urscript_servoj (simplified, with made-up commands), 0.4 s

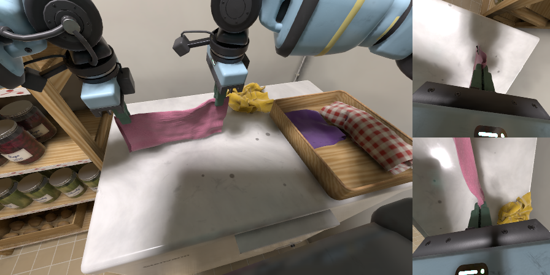R joints 139 34 -92 100 96 -90 -23, 542 -143 144, 20 1 -98, 98 -1 20, 2. L joints 141 24 -94 96 -83 88 -18, 538 81 141, 20 1 -98, 98 0 20, 2. Torso joints 343. Base. Camera 212 -21 391, 65 -18 -74, -26 -96 0
right: servoj([2.4296, 0.5978, -1.6041, 1.7533, 1.6707, -1.5702, -0.4035])
right: rq_move(250)
left: servoj([2.4600, 0.4241, -1.6485, 1.6813, -1.4461, 1.5434, -0.3211])
left: rq_move(250)
set_torso([0.343])
set_base([0.000, 0.000, 0.0000])

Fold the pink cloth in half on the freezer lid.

right: servoj([2.4466, 0.5830, -1.6234, 1.7136, 1.6642, -1.5505, -0.4308])
right: rq_move(255)
left: servoj([2.4610, 0.4161, -1.6461, 1.6444, -1.4616, 1.5372, -0.3467])
left: rq_move(255)
